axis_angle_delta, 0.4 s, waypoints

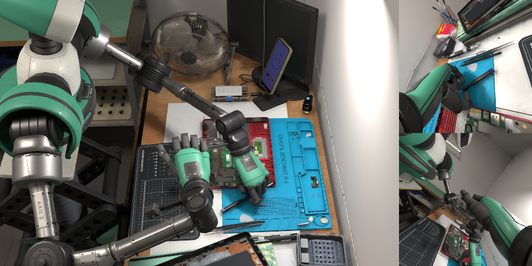R 368 -210 244, -10 69 -71, -9 71 70, 0, tips 64 96 80, 23 81 105, 4 84 111, -13 78 106, -31 69 91. L 529 -130 13, 0 0 -100, -48 88 0, 13, tips 17 -27 106, 17 -67 107, 7 -43 74, -10 -40 66, -21 -39 59. Base. Camera 439 -1183 1246, -2 73 -68, 100 -3 -6

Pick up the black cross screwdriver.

right thumb: 0.0 0.0 0.0; index: 0.0 0.0 0.0; middle: 0.0 0.0 0.0; ring: 0.0 0.0 0.0; little: 0.0 0.0 0.0
left position: -0.1 0.0 -0.4; gripper: 1.4; thumb: 0.0 0.0 0.0; index: 0.0 0.1 0.0; middle: 0.0 0.0 0.0; ring: 0.0 0.0 0.0; little: -0.1 0.0 0.0
base: 0.0 0.0 0.0
